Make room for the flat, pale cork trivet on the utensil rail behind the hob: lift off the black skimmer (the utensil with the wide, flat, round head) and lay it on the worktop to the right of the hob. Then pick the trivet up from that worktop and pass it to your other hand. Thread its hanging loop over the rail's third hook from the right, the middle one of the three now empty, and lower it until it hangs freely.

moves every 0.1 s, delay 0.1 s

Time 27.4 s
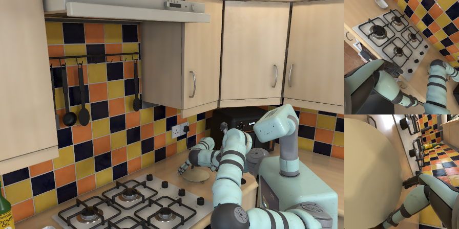C516 R524701649469591528428497431081t512489603i518588605m504589605e536652588 L554620508534535588568426503064t513497605i518422606m504419605e543614403

R525498464492501493500 L511537519499498488500t500489500i500507501m500506500
R525498464492501493500 L511538519499497489500t500499500i500503500m500504500
R525498464492500493500 L512538518499497490500t500497500i500503500m500501500e489525522
R525498463493500493500 L512537518499497490500t500504499i500498499m500502500e490528522
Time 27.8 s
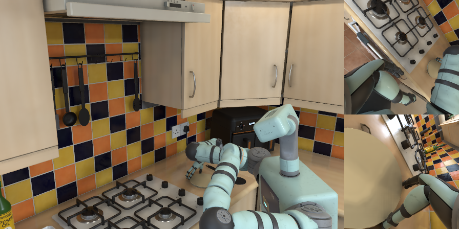C516 R537701632479596518426497432081t512489603i518588605m504589605e531640580 L558640519536529588552415507055t513493605i518427606m504425605e536626414

R524499463493501493500 L512538518499496490500t500499500i500499500m500501500
R524498464492501493500 L512538517500496490500t500494500i500503500m500503500
R525498464492500493500 L513538517500496491500t500499500i500501500m500501500
R525499463493500493500 L513538517500496491500t500495500i500504500m500502500
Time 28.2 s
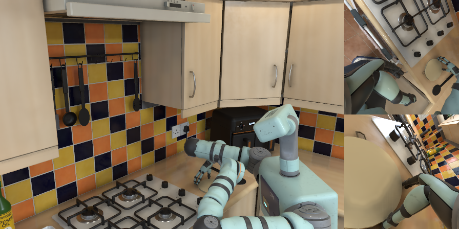C516 R546701618487599510425497434081t512489603i518588605m504589605e530635577 L562655526536524590539408509051t513491605i518427605m504426605e533636421

R525499463493501493500 L513538516501496491500t500502500i500501500m500502500
R525498465493501493500 L512539516501495491500t500496500i500503500
R520498471494500494500 L512539516502495491500t500490499i500507500m500504500
R516499478495500495500 L513539516503495491500t500499500i500503500m500504500
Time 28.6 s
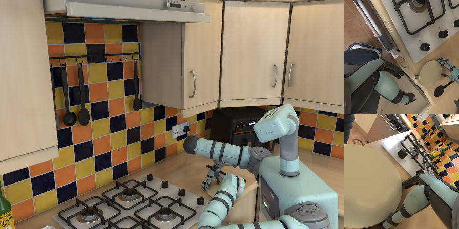C516 R558702601498600501424499435081t512489603i518588605m504589605e529630573 L568675536533516593523403509045t513487605i518431605m504429605e534656431

R513499482496500497500 L513539515503495491500t500496500i500504500
R510498486497500498500 L512540515504495491500t500503500i500501500m500502500
R507498490498500498500 L512540515504495491500m500502500
R505498492498500498500t500502501i500499500m500498500 L511539514504495492500m500503500
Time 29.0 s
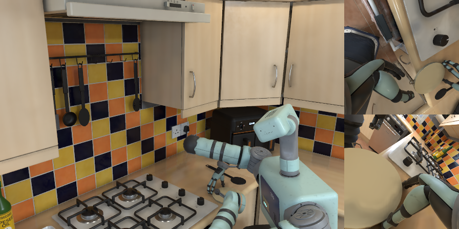C516 R562702596501600497424499435081t512489603i518588605m504589605e529629572 L573691542529507596510401505040t513486605i518434605m504432605e538670434

R502492496t500506502i500496501 L509532511503496493500
R499486500t500502501i500498501 L507522507502497495500
R498484502t500503501 L504511503501498498500
R498484503t500508502i500498500m500497500
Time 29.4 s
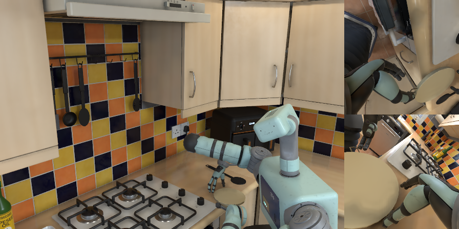C516 R562698595503600496424499435080t512492604i517582606m504588605e529627571 L576703547524500597500400500040t513487604i518434605m504434605e547685436

R498484503t500503500i500500499m500496500 L500500499
R498485502t500504501m500498500 L500499499
R499490501t500498499i500506498m500499500
Rt500501500m500499500
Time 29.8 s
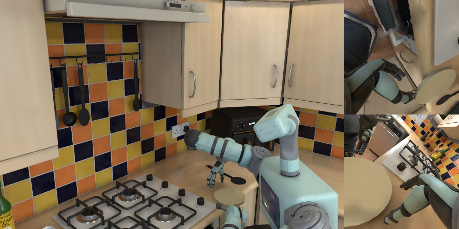C516 R561692596503600496424499435073t513497605i517580607m504585605e529621569 L576703547524500597500400500040t513487604i518434605m504435605e547686436

R501498499t500507501i500501500m500497500
Rt500499500i500502499m500499500
Rt500504500m500499500
Rt500496499i501505499
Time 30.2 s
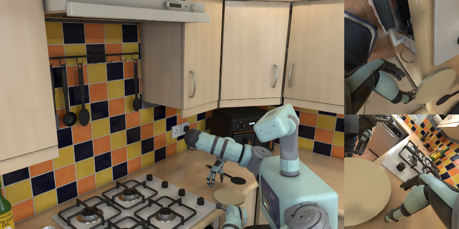C516 R561692596503600496424499435070t513499605i517580607m504583605e529621569 L576703547524500597500400500040t513487604i518434605m504435605e547686436

Rt500499500m500499500 L501498498
Rt500505501i500501500m500497500
Rt500498499i500500499m500501500 L502498499
Rt500502500i500501500m500499500
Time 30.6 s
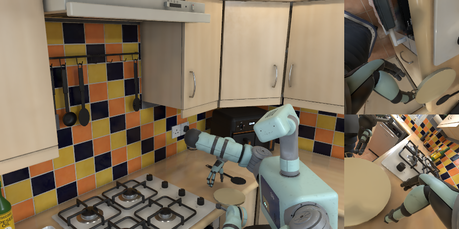C516 R561692596503600496424499435068t513501606i518582606m504581605e529621569 L576703547524501597500400500040t513487604i518434605m504435605e547686436

Rt500506500i500498500m500498500 L501498499
Rt500496500i500502499m500501500
R504498498499498501500t500496499i500501499 L502498501t500499500i500501500
R509496496498495502500t500494499i500504498m500502500 L503499506
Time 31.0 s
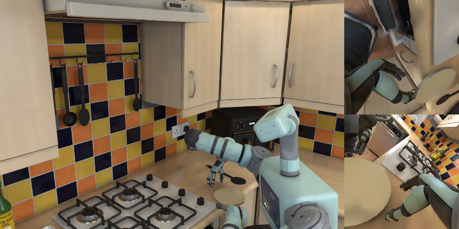C516 R561692596503600495424499435068t512500606i517579607m504581605e529621569 L576703547524500597500400500040t513487604i518434605m504435605e547686436

R515493494497491503500t500499499i500504498m500499500 L504499511t500498500i500502500m500501500
R521491491495487504500m500499500 L506499516t500494499i500505499m500503499
R524490490494485504500t500501500i500503498m500498500 L507499518t500499500i500501500m500501500
R524489490494484504500t500501500i500503498 L507499519501499500500t500494499i500504499m500502499
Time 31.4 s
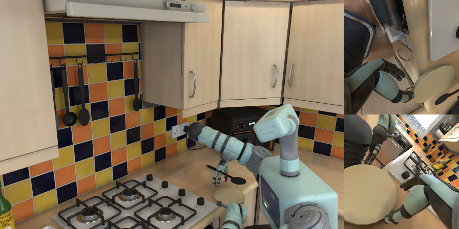C516 R568689593498599489435491424071t513497605i517579607m504582605e534614576 L578703553524500597500400500034t513484604i517438605m504436605e548687441

R522487490495484504500t500502500i500503498m500498500 L506498518t500500501i500501500m500501500
R521486490495484504500t500501500i501507498m499500500 L506498516t500497500i500502500
R519484491494484503500t500506501i500504499m500498500 L505499515t500493499i500505500m500503500e499492517
R516482492494483503500t500501500i501506498 L504499513t500499500i500501500e497489516
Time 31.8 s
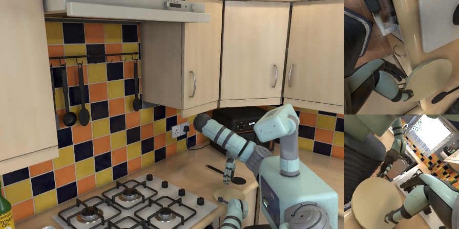C516 R578683589496598479459479411068t513500605i517581607m503580605e542605583 L580703563523500597500400500029t513480604i517440605m504438605e550686451

R513480491495483503500t500502500i500499499m500497500 L504499509t500496500i500502500m500501501e498492512
R509479489495483503500t500499500i500502500m500499500 L503498506t499502501i500499501m500501501e498493509
R505476487494484503500t500506501i500501500m500498500 L501498503t500498500i500503500m500504500e497493506
R500473486494484503500t500501500i500504498m500498500 Lt500501500i500501500m500503500e497492503
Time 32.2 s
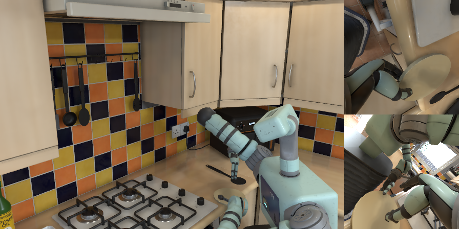C516 R582675585497596472481472406065t513501605i517579607m503578605e544598580 L581703566523500597500400500026t513479604i517441605m504439605e549683455

R494471483494484503500t500501499i500497498m500497500 Lt500494499i500504499m500502499
R488469480493484502500i500495499 Lt500499500i500502500m500502500e496493502
R482468477493485502500t500501500m500496500 L502499499t500496500i500504500m500505500
R476467474493486502500i500505499m500499500 Li500503500e496492503
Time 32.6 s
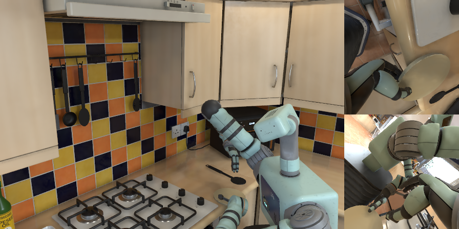C516 R577661576502592462508462408059t513503605i517576606m503575605e550583563 L581703566523500597500400500019t513476604i517445605m504444605e547680456

R473468472492488501500t500508500i500501500m500496499 Lt500497500i500504500m500505500
R471470472493490501500t500503500i500497500m500497500 Lt500497500i500504500m500505500e496492502
R469471472493491502500t500502500i500490500m500495500 Lt500497500i500504500m500505500
R468471472493491502500i500499500m500499500 Lt500497500i500505500m500505500
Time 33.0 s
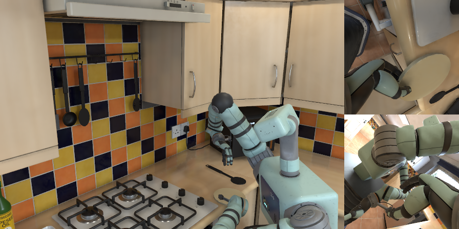C516 R564647564509588454524453415052t513508605i517574606m503571605e561573549 L581703566523500597500400500010t513473604i517450605m504450605e546677457

R472474474494493501500t500506500i500501500m500498500 Lt500497500i500505500m500505500
R479480479495495501500t500500499i500500499m500498500 Lt499501500i500505500m499500500
R487487487496497501500t500503499 Lt500494498i500503498m500502498
R495493494t500501500i500497500 L501499500t501486495i500507496m500503497
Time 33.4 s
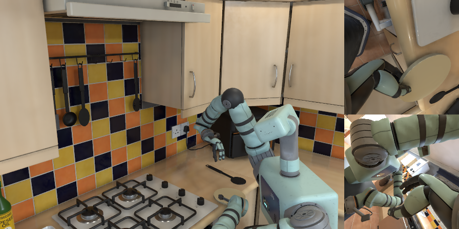C516 R555639555513585450533448421048t513509604i517572605m503568605e568568546 L581703566523500597500400500008t513473605i518453606m503452605e546677457

Rt500501500 Lt502480492i499510495m500506497
Rt500508500i500494500m500497500 Lt502482493
Rt500501500i500498500m500499500 L501498499
Rt500502500 Lt502484494
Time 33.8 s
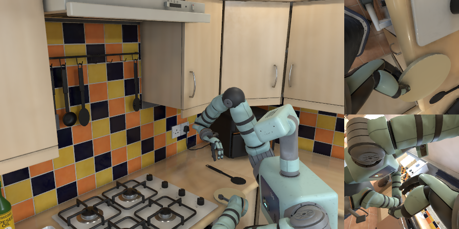C516 R555639554512585449532448421040t513514604i517568605m504566605e568568547 L581703567523500597500400500005t513470604i517453605m503452605e546677457

Rt500497500i500499500m500501500
R500499499m500501500
hold
R501499498
hold
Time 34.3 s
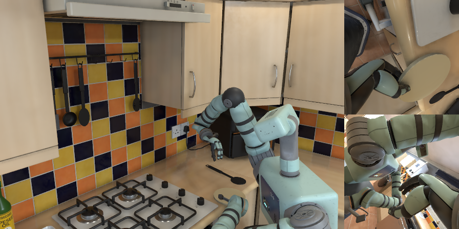C516 R554639554512585449532448421043t513512604i517567605m504567605e568568547 L581703566523500597500400500005t513470604i517453605m503452605e546677457

hold
L501493499e496492501
L501487499e494486502
L500481498502500501500
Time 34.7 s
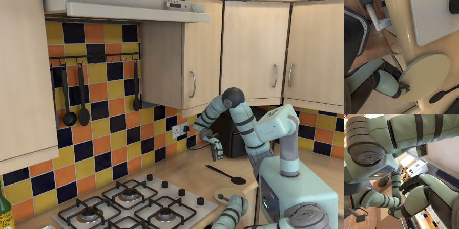C516 R554639554512585449532448421043t513511604i517567605m504567605e568568546 L581702566523500597500400500005t513470604i517453605m503453605e545676457

L498477497505501502500
L494478495510501503500
L492481494514502504500
L490485492516502505500
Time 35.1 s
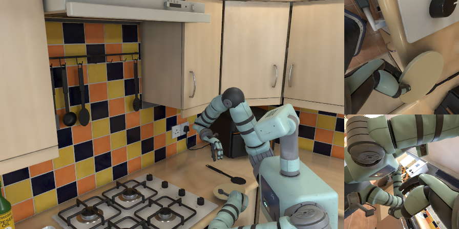C516 R554639554512585449532448421043t513511604i517567605m504567605e568568546 L579693565524491597504401489005t514470604i516452605m503454604e543674452

L490488490517501505500
L491489487518500505500t500484494m501503499
L490490485518500505500e514531472
L490491482517500505500e518533471
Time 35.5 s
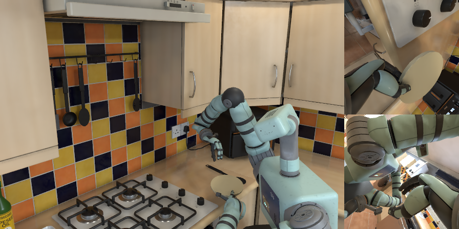C516 R554639554512585449532448421043t513511604i517567605m504567605e568568546 L575688561527472592511406468005t514470604i516452605m503454604e545682444

L490493480517498505500e521531470
L490493477518497505500e523528470
L490493474518498504500e523524470
L490495472517497504500t499484493m500504498e522520471
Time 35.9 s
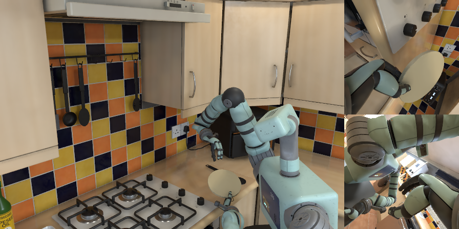C516 R554639554512585449532448421043t513511604i517567605m504567605e568568547 L569683551529449581520420443005t514470604i516452605m504453605e557697428

L489495471517496504500e519514472
L489495469517496504500
L490496469517495504500
L492497474514496504500
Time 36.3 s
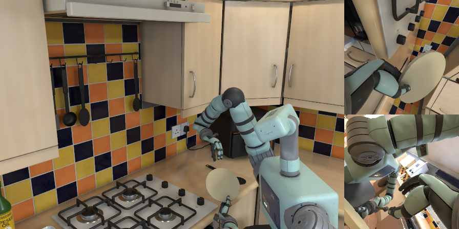C516 R554639554512585449532448421043t513511604i517567605m504567605e568568547 L565681539528434570528436428005t513470603i516452605m503453605e563701419

L495497481510498503500e499495487
L498498490505499501500e496495494
L500499498502499500500
L501499500
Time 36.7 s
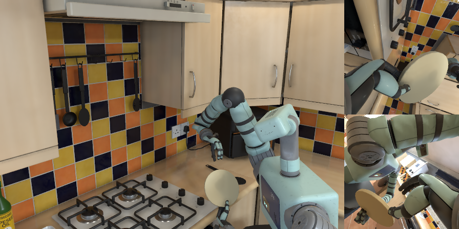C516 R554639554512585449532448421043t513511604i517567605m504567605e568568547 L562680530529426561534449421005t513470603i516452605m503453605e565701413

hold
R502499499t500501500
R501504497500501499500i500499500m500499500
R501509495500502498500t500503500i500497500m500497500
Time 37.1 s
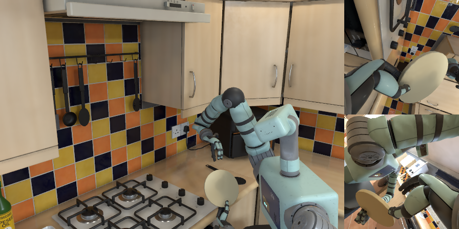C516 R555639554512585449532448421043t513512604i517567605m504567605e568568547 L562680530528426560534449421005t513470603i516452605m503453605e565701413

R501514492500502497500t500503500i500498500m500499500
R502518490499502497500t500509499i500495499m500497499
R502517490499502498500t500501500i500499500m500499500e478516488
R502514491500502499500t500505500i500496500m500498500e482514487
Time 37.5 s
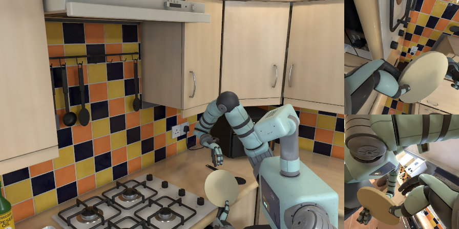C516 R555646550514584447527445421034t513517604i517563605m504565605e558575542 L562681530528426560534449421005t513470603i516452605m503453605e564701413

R504513490t500500501i500499500
R504512491i501500500m500500501
R503509493t500505499i500496500m500498500 Lt499485495i501512495
R502505495t500501500i500499500
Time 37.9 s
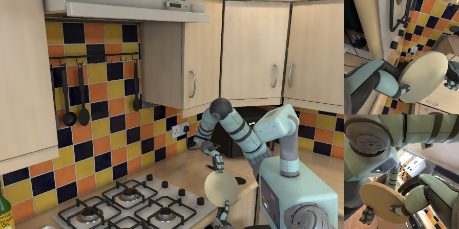C516 R556652547514584447526445420032t513518605i517562605m504564605e554578538 L562680530528426560534449421005t513470603i516452605m503453605e565701413

Rt500505499i500498500
Rt501509498i500495499m500496499 Lt500484494i498509496
R502499500t500502500i500498500m500498500
Ri500497500m500496500 Lt502483494
